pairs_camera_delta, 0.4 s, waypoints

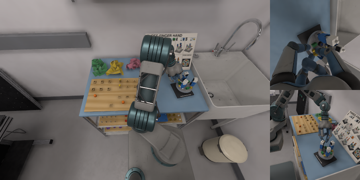R 312 -78 774, 53 55 64, 47 44 -77, 0, tips 0 -33 158, 14 0 159, 0 -24 98, -14 0 160. Base. Head -2 57. Camera 731, 0 -55 -83

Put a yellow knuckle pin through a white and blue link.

position x=+7 y=+6 z=-4 thumb thumb_x=+0 thumb_y=+0 thumb_z=+0 index index_x=-12 index_y=+0 index_z=-6 middle middle_x=+0 middle_y=+0 middle_z=+1 ring ring_x=+12 ring_y=+0 ring_z=-6 | base forward=+0 left=+0 turn_left=+0.0 | head pan=-0.1 tilt=-0.1
